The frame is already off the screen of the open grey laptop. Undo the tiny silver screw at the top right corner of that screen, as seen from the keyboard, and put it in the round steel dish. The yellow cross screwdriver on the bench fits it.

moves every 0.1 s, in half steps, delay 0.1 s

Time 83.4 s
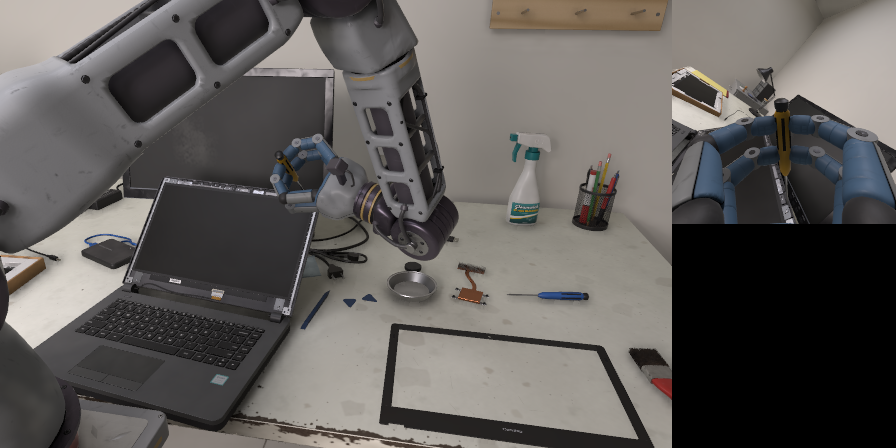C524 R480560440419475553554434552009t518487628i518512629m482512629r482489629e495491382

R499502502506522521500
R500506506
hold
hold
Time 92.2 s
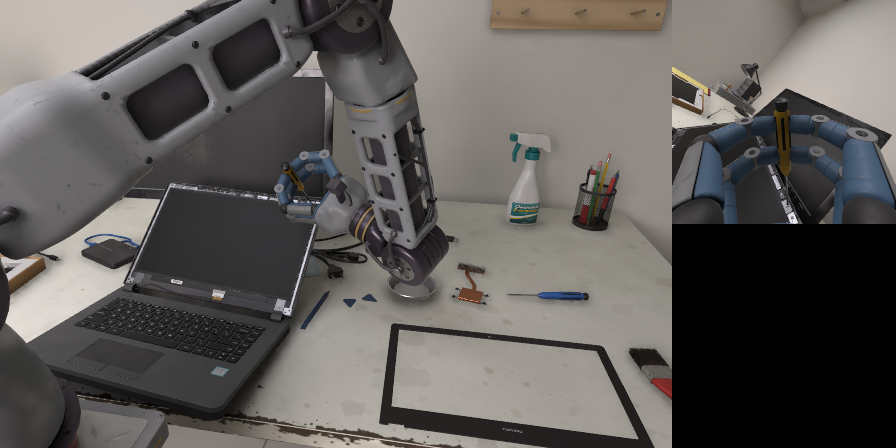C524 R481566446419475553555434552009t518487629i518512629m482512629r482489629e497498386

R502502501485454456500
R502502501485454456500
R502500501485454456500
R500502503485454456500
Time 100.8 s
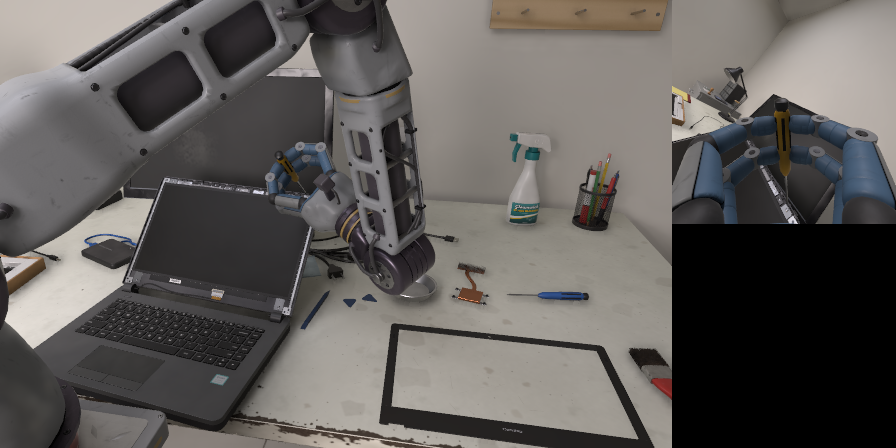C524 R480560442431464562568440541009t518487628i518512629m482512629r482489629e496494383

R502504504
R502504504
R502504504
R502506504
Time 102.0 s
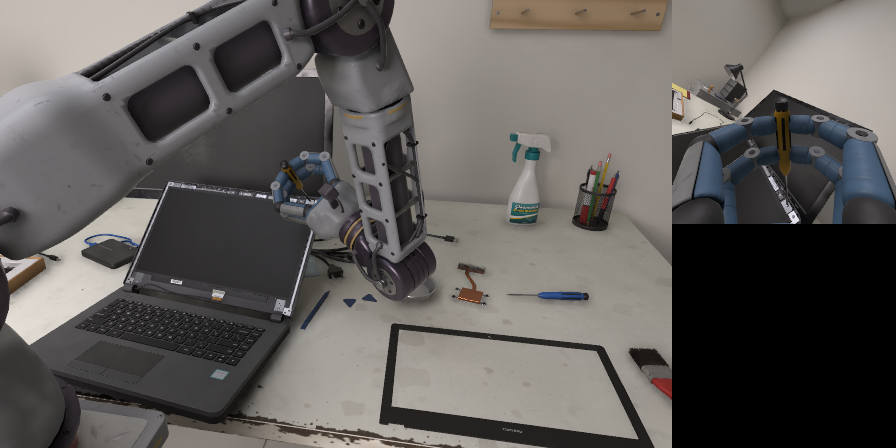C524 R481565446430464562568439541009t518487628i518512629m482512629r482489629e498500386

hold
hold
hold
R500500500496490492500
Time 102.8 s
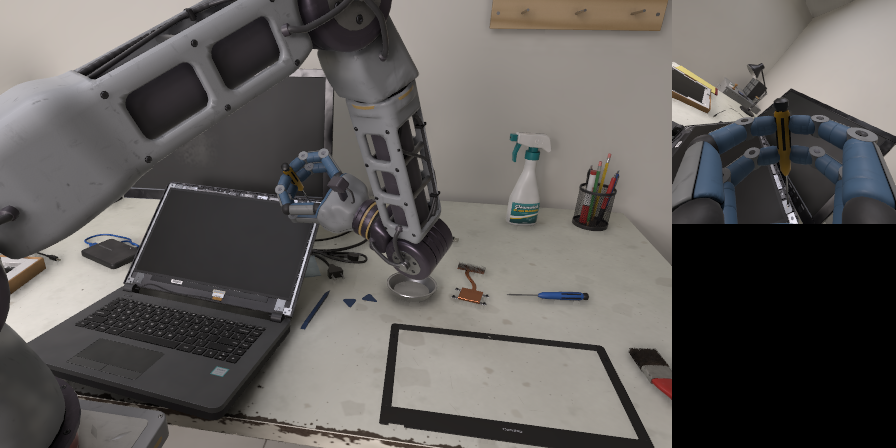C524 R481566446416478551550433554009t518487628i518512629m482512629r482489629e497498386

R502500501485454456500
R502502501485454456500
R502500501485454456500
R500502503485454456500
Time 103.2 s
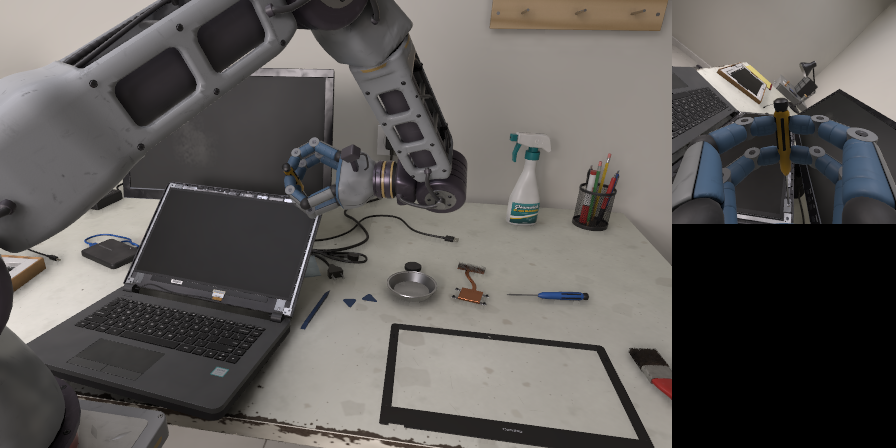C524 R481567445403512521507430571009t518487628i518512629m482512629r482489629e492494388

R502502501485454456500
R502500501484452457500
R500500503484452457500
R500500503485454456500
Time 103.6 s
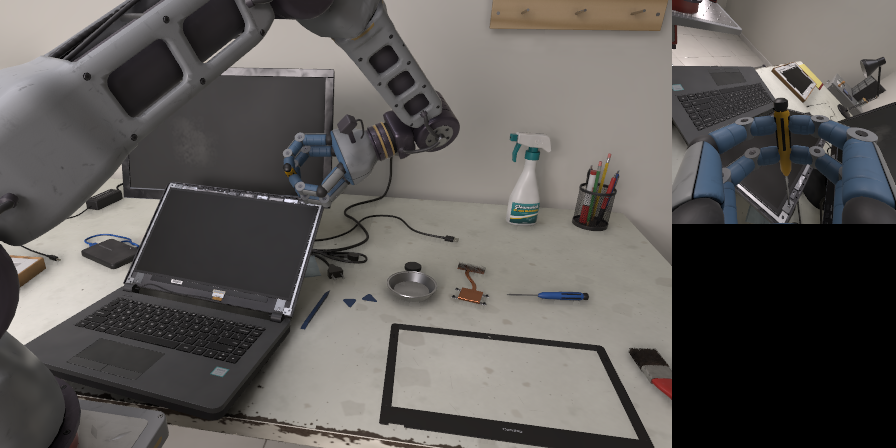C524 R482568444410542486462443573009t518487628i518512629m482512629r482489629e485491393

R502500501485454456500
R502500501485454456500
R500502503485454456500
R499500502485452456500
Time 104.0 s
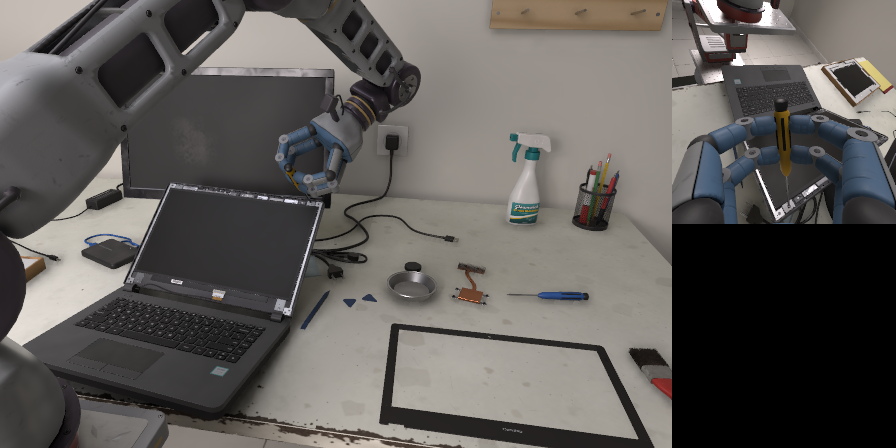C524 R483568443437563455426468559009t518487628i518512629m482512629r482489629e475489400

R499500502484452457500
R500498503484454457500
R500500503485454456500
R499500502485452456500
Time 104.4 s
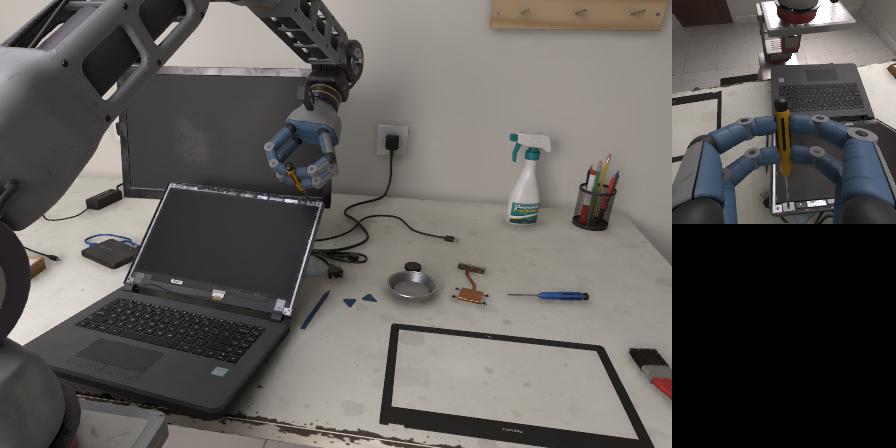C524 R484568443477571433405499532009t518487628i518512629m482512629r482489629e462487406

R499500502485452456500
R500502503485454456500
R500502503485454456500
R499500502485454456500
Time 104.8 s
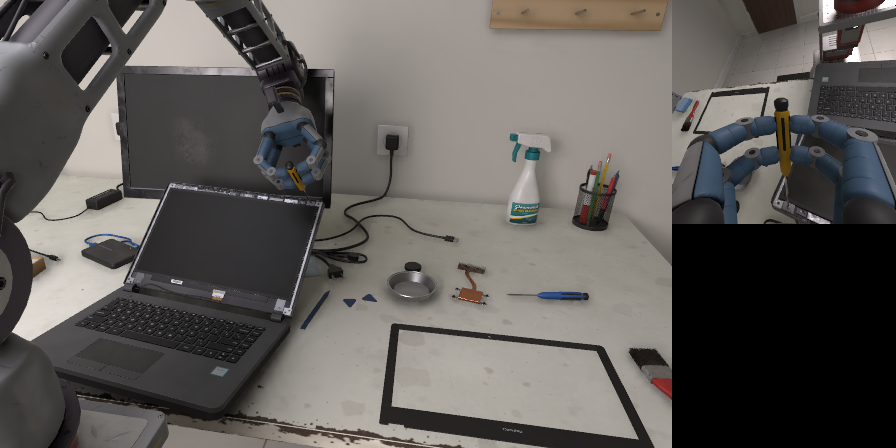C524 R485568443522563426405532499009t518487628i518512629m482512629r482489629e448484410

R499500502485452456500
R499500502485452456500
R497502503485454456500
R497502503485454456500
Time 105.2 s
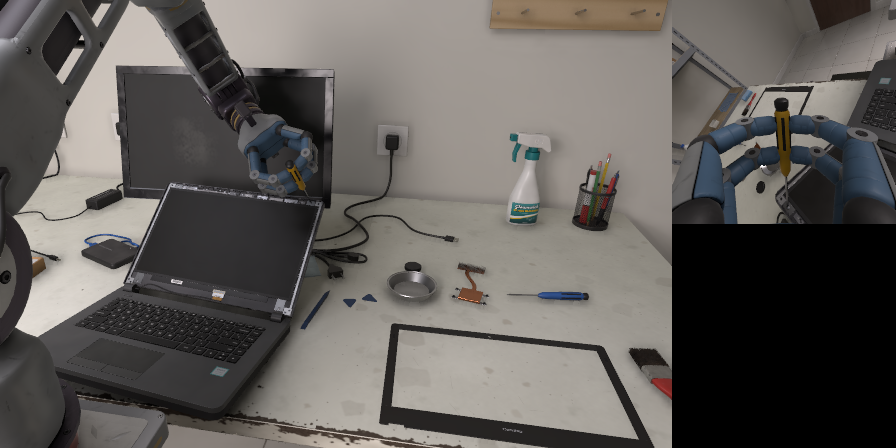C524 R486567443563542435426557465009t518487628i518512629m482512629r482489629e436482411

R499502502485454456500
R499502502485454456500
R499502502484454457500
R499502502484454457500
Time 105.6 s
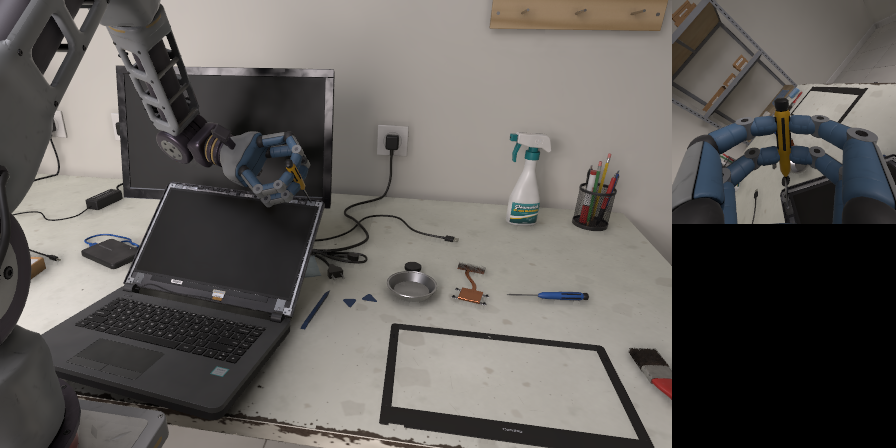C524 R487566444590512457462570439009t518487628i518512629m482512629r482489629e427483413

R499502502485454456500
R499504502485454456500
R497502500485454456500t500506497i500489494m500488494r500512493
R499502502488462464500
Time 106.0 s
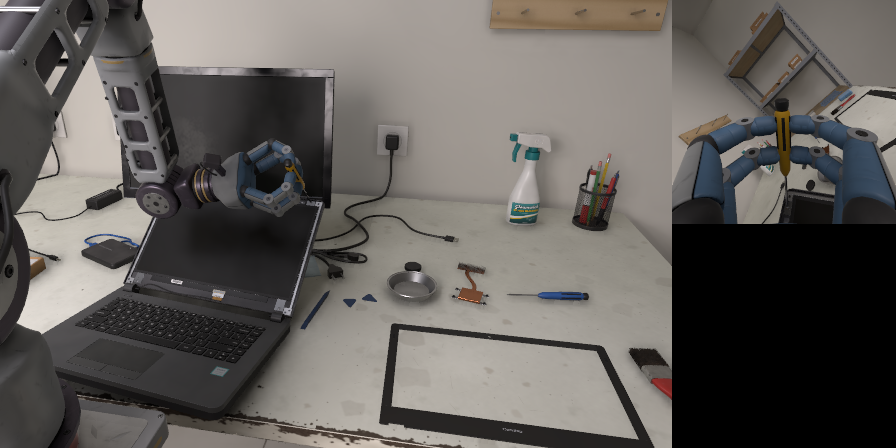C524 R486565445597479489506567426009t518487628i518512629m482512629r482489629e424489417

R499504502491472474500
hold
R502502501497496495500
hold
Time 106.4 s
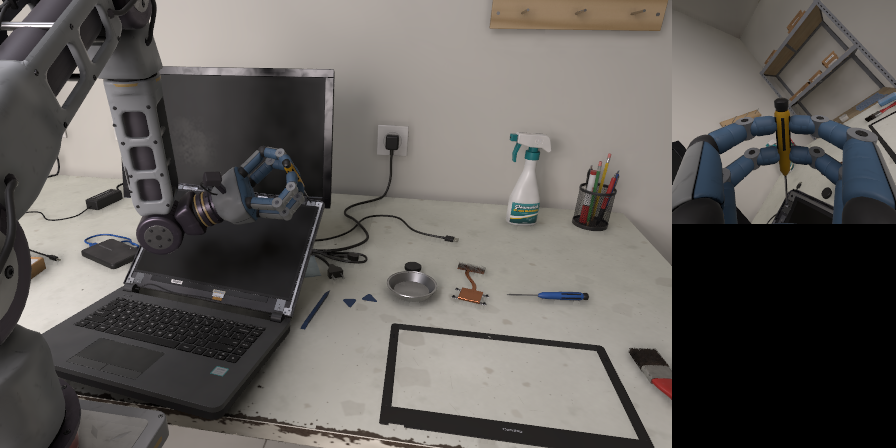C524 R486565446593464506528561426009t518487628i518512629m482512629r482488629e426495421

hold
hold
R498496496
R498490490
R496486489
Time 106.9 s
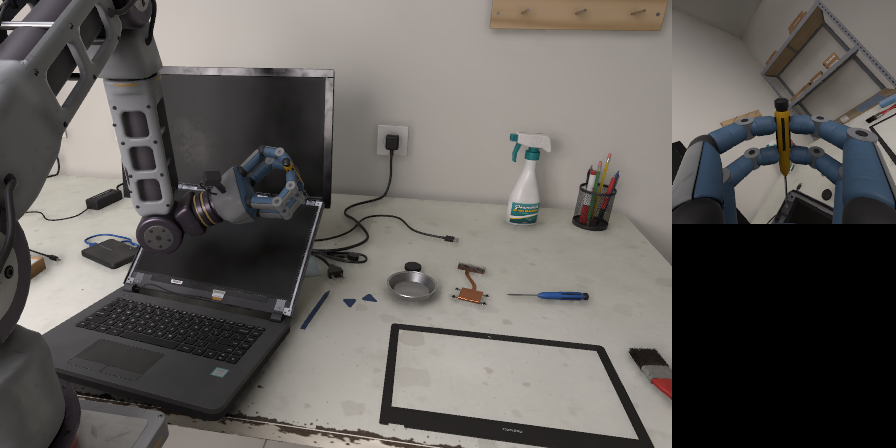C524 R486564445593464507529560426009t518487628i518512629m482512629r482488629e426495421

R496486489
R496484486
R496484486
R496486489
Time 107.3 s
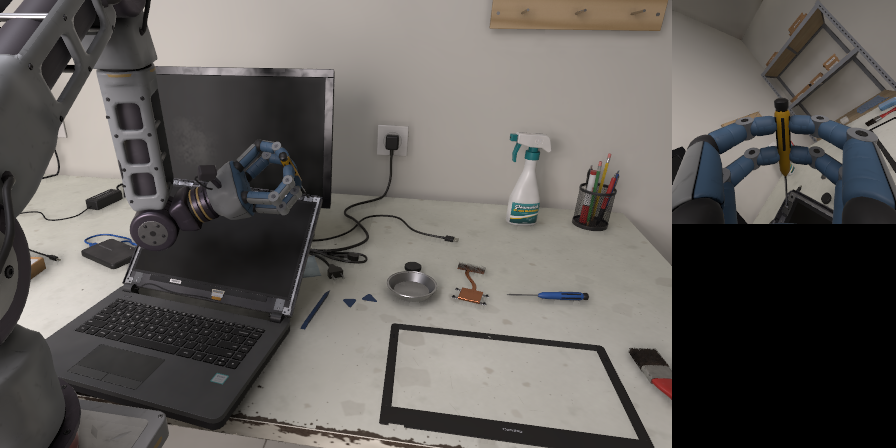C524 R485561442593464507529560426009t518487629i518512629m482512629r482488629e426492419

R498488490
R497486495
R496484499
hold
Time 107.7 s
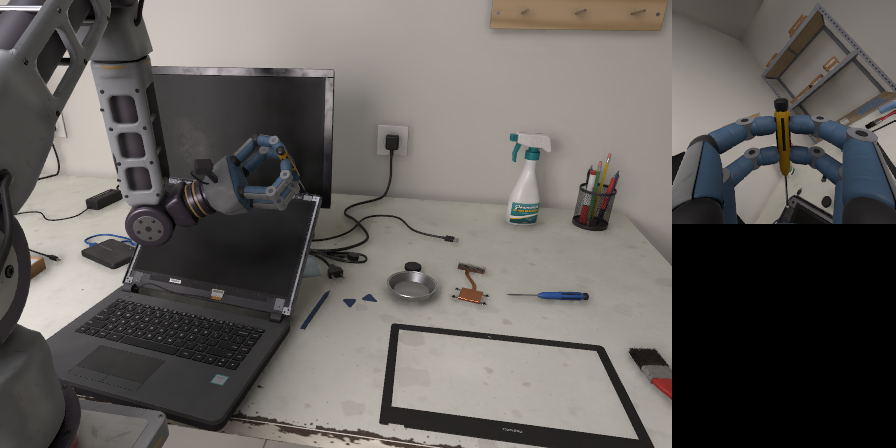C524 R484558441593464507529560426009t518487629i518512629m482512629r482488629e425489417

R499496502
hold
hold
hold
R508496494503508505500
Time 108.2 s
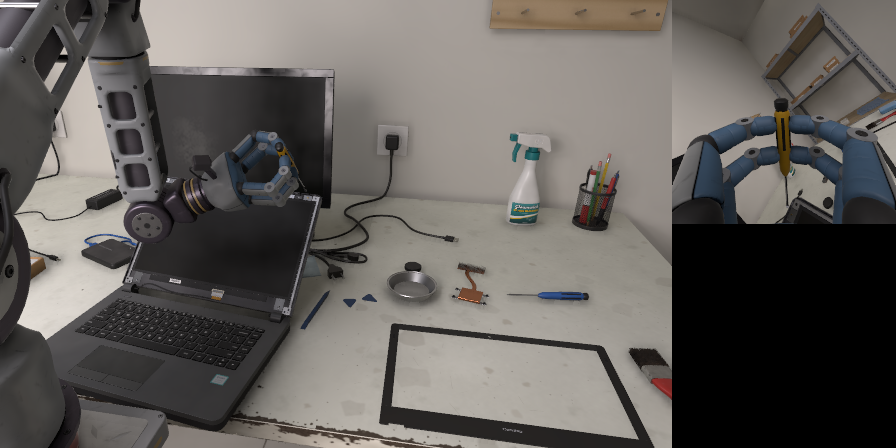C524 R484557441593464507529560426009t518487629i518512629m482512629r482488629e425488416

R516488487505520512500
R520482480507532519500
R521482475509538526500
R522484474511542533500
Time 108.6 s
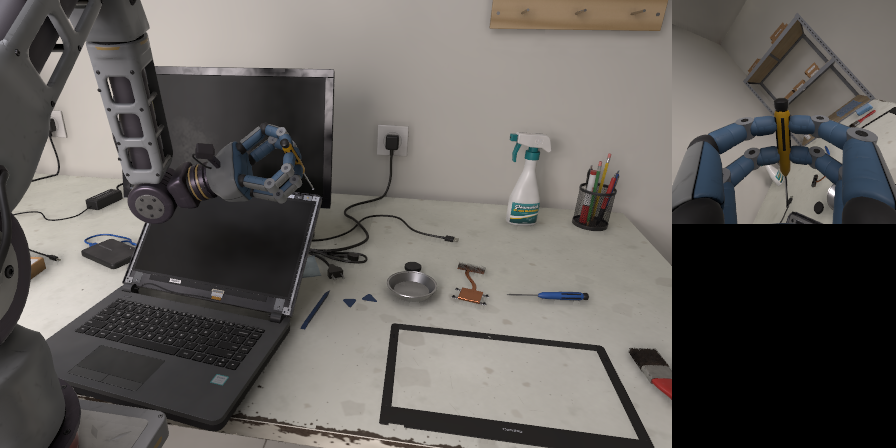C524 R487555437596474490510565425009t518487629i518512629m482512629r482488629e425483413

R522486471513544534500
R521492468513546534500
R521498468513546534500
R524500468513546534500
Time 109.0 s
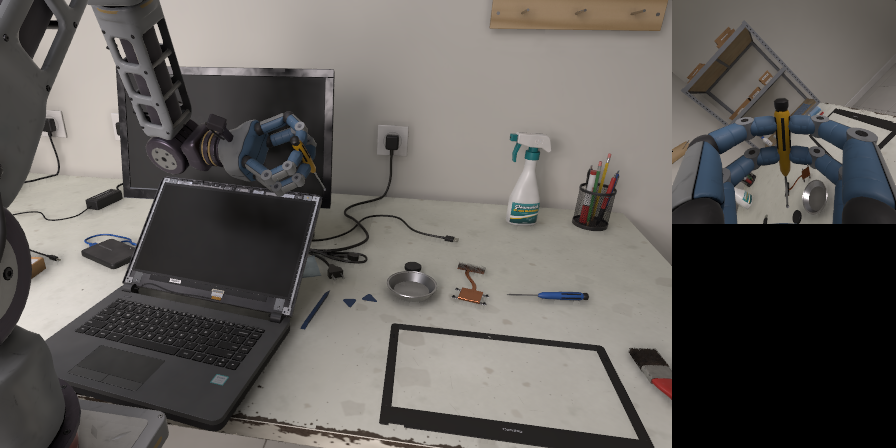C524 R492553430590500457469569435009t518487629i518512629m482512629r482488629e429475406

R525502467511546533500
R527504468510548532500
R527508468508548531500
R527508471511548530500
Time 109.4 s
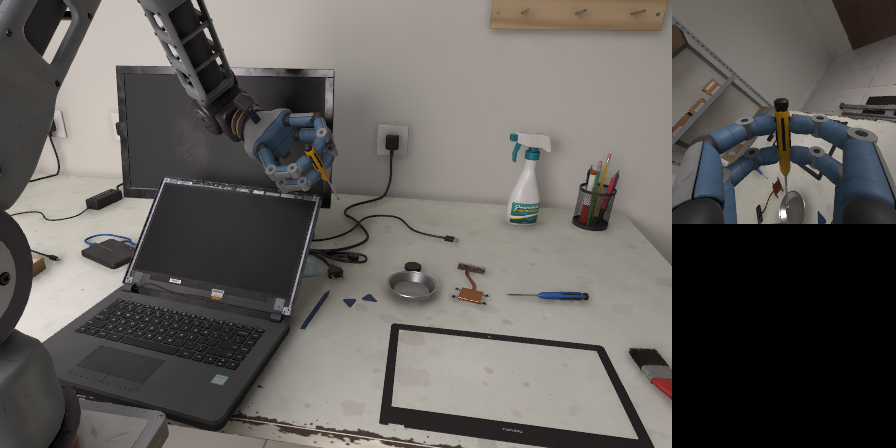C524 R496555422568524431434562457009t518487629i518512629m482512629r482488629e437472402

R523506475514546533500
R521504481516544534500
R522504487517542535500
R522506495523538535500
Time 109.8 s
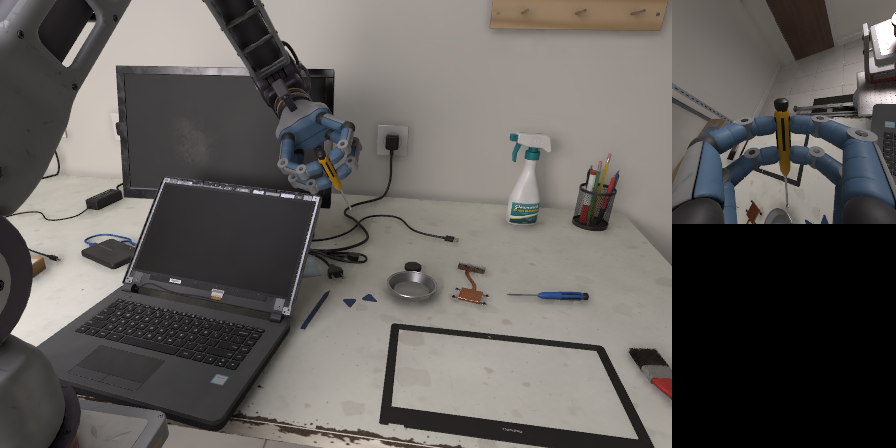C524 R500557417533545417412546489009t518487629i518512629m482512629r482488629e449472399

R523506501529536534500
R525510508531536531500
R527516515535536530500
R529528522539536522500
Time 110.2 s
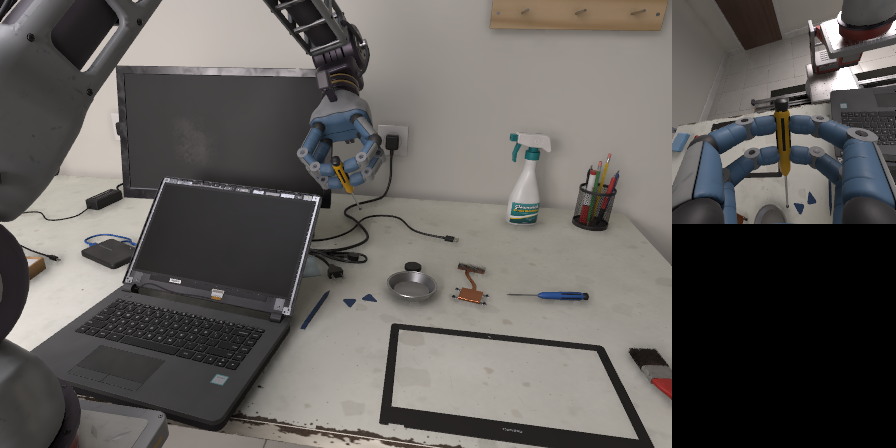C524 R504559418498566425405522522009t518487629i518512629m482512629r482488629e461473395

R529540527541536513500
R527562533539536504500
R523580535534538494500
R519592534529542488500
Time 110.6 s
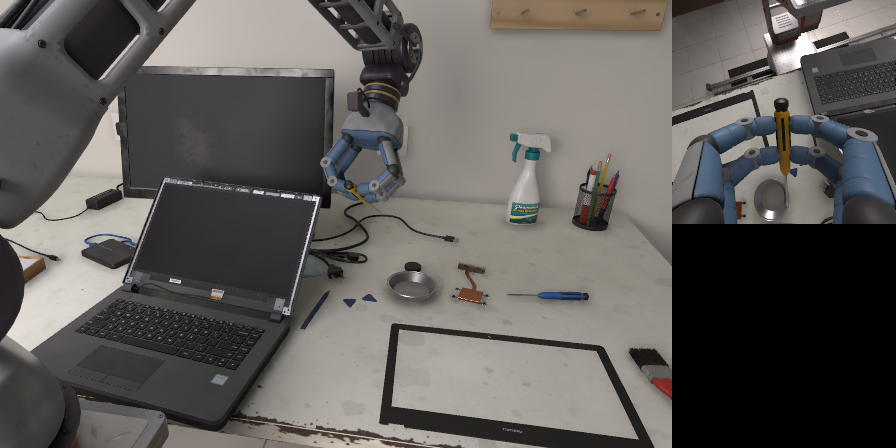C524 R510570425475583450413504550009t518487629i518512629m482512629r482488629e471476391

R516592531526542485500
R512586529521540484500
R512578523517534486500
R509570518513526490500
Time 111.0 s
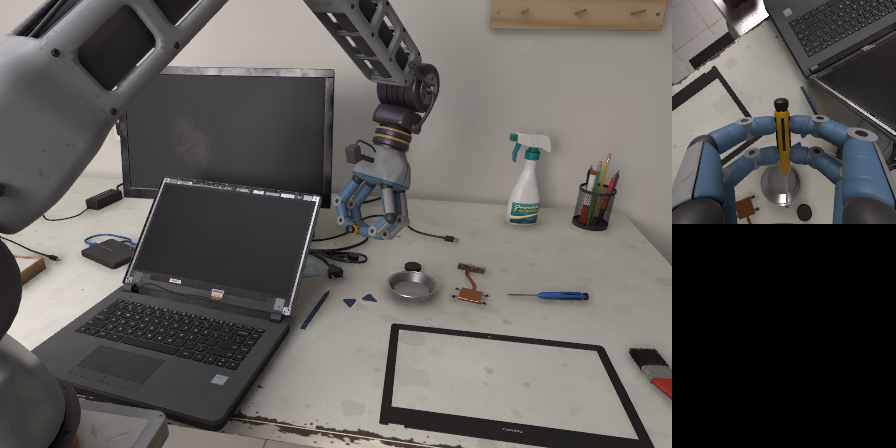C524 R513590432473592472432502574009t518487629i518512629m482512629r482488629e477480390

R508564512511520493500
R505562507507512495500
R503560503503506497500
R500552500501502498500
